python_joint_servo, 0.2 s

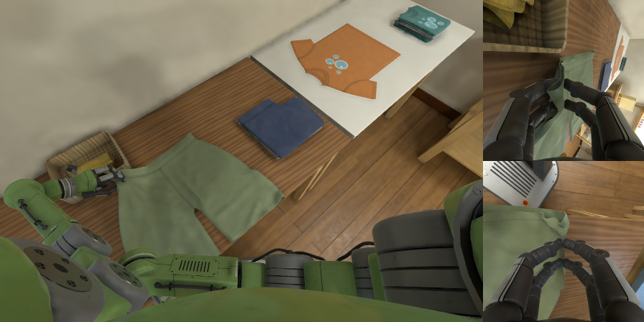R joints -82 -13 52 53 37 -95 -22, 111 268 79, -11 25 -96, -64 72 26, 0, tips 18 -7 148, 18 5 146, -18 4 146, -18 -7 148. L joints 51 3 42 33 85 -115 108, 470 394 92, 44 -62 -65, 37 -54 76, 0, tips 18 4 144, 18 -12 144, -18 -8 141, -18 7 140. Torso joints 829. Base. Head -5 62. Camera 96 -2 856, 47 -4 -88, -9 -100 0
right.servo_j([-1.428, -0.221, 0.912, 0.923, 0.643, -1.649, -0.375])
right.gripper.move(0.000)
right.move_thumb(0.018, -0.007, 0.148)
right.move_index(0.018, 0.005, 0.146)
right.move_middle(-0.018, 0.004, 0.146)
right.move_ring(-0.018, -0.007, 0.148)
left.servo_j([0.898, 0.058, 0.730, 0.580, 1.490, -2.010, 1.887])
left.gripper.move(0.000)
left.move_thumb(0.018, 0.004, 0.144)
left.move_index(0.018, -0.012, 0.144)
left.move_middle(-0.018, -0.008, 0.141)
left.move_ring(-0.018, 0.007, 0.140)
torso.move(0.829)
base.move(0.000, 0.000, 0.000)
head.move(-0.088, 1.082)

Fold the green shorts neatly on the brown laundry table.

right.servo_j([-1.383, -0.325, 0.953, 1.028, 0.684, -1.616, -0.438])
right.move_thumb(0.019, 0.025, 0.128)
right.move_index(0.018, -0.032, 0.119)
right.move_middle(-0.018, -0.034, 0.118)
right.move_ring(-0.018, 0.032, 0.118)
left.servo_j([0.859, 0.006, 0.799, 0.618, 1.467, -2.012, 1.956])
left.move_thumb(0.018, -0.009, 0.136)
left.move_index(0.018, 0.003, 0.137)
left.move_middle(-0.018, 0.005, 0.135)
left.move_ring(-0.018, -0.005, 0.134)
base.move(0.000, 0.000, -0.001)
